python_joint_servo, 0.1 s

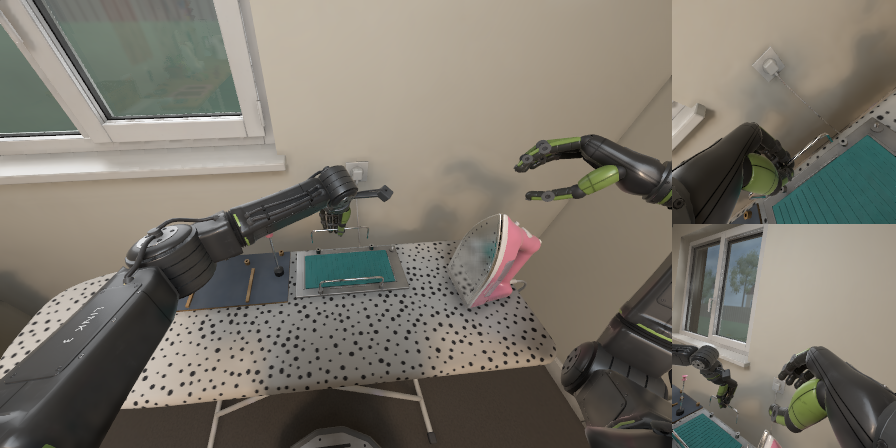R joints 28 38 41 108 91 -94 2, 426 -373 1202, 36 67 -65, 79 15 60, 36, tips 15 22 124, 21 72 125, 4 73 125, -12 73 122, -27 75 109. L joints 77 1 -80 66 46 -78 61, 585 -70 956, -9 2 -100, -99 8 9, 0, tips 15 -41 123, 21 -51 125, 4 -51 124, -12 -49 121, -27 -48 109. Torso joints 458. Base. Head -6 43. Camera 106 -11 1432, 73 -7 -68, -10 -100 0
right.servo_j([0.491, 0.661, 0.711, 1.879, 1.588, -1.641, 0.027])
right.gripper.move(0.036)
right.move_thumb(0.015, 0.022, 0.124)
right.move_index(0.021, 0.072, 0.125)
right.move_middle(0.004, 0.073, 0.125)
right.move_ring(-0.012, 0.073, 0.122)
right.move_little(-0.027, 0.075, 0.109)
left.servo_j([1.344, 0.017, -1.391, 1.160, 0.804, -1.367, 1.063])
left.gripper.move(0.000)
left.move_thumb(0.015, -0.041, 0.123)
left.move_index(0.021, -0.051, 0.125)
left.move_middle(0.004, -0.051, 0.124)
left.move_ring(-0.012, -0.049, 0.121)
left.move_little(-0.027, -0.048, 0.109)
torso.move(0.458)
base.move(0.000, 0.000, 0.000)
head.move(-0.098, 0.750)

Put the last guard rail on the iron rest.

right.servo_j([0.490, 0.660, 0.711, 1.880, 1.588, -1.641, 0.027])
right.move_thumb(0.015, 0.021, 0.125)
right.move_middle(0.004, 0.073, 0.126)
right.move_ring(-0.012, 0.074, 0.122)
left.servo_j([1.339, 0.002, -1.429, 1.137, 0.805, -1.331, 1.085])
left.move_thumb(0.016, -0.045, 0.123)
left.move_index(0.021, -0.047, 0.124)
left.move_ring(-0.012, -0.048, 0.121)
head.move(-0.100, 0.750)
